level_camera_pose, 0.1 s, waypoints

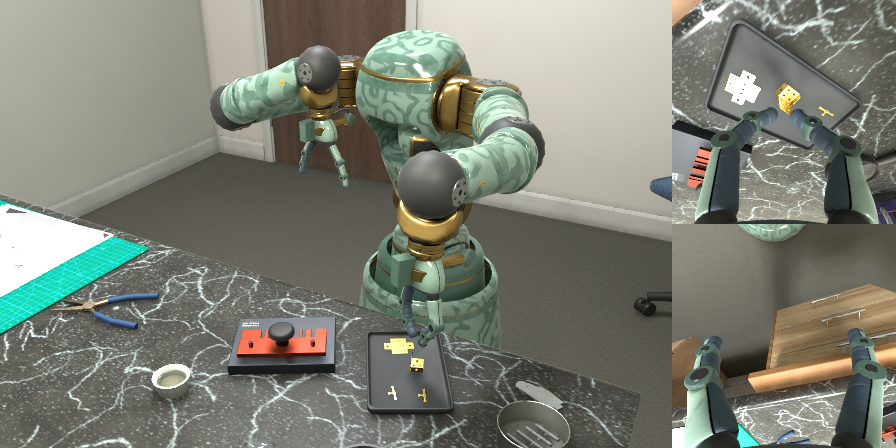R -33 378 936, 0 100 0, 71 0 -70, 83, tips 0 -50 96, 0 49 97. L 76 412 551, -6 100 -6, 45 -2 -89, 8, tips 0 10 96, 0 -9 97. Camera 457, -1 45 89, 100 3 0
R492595484500600500571500430083t500500500i500500500 L519603388494600494545498411008t500500500i500500500

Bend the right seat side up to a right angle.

R492594484500600500571500430083 L520604389499600496482496402007
